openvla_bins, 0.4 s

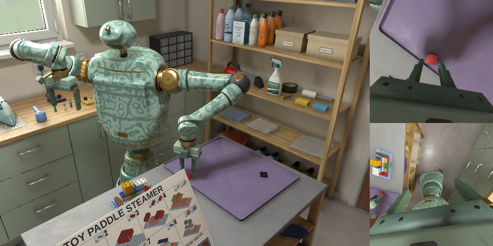R -482 -73 1254, 1 89 46, -94 -15 31, 110. L 12 198 1346, 0 89 45, 94 15 -31, 38. Base. Camera 838, -1 -89 -45

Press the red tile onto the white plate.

128 128 128 128 128 128 255 128 129 129 128 128 128 89 128 128 128
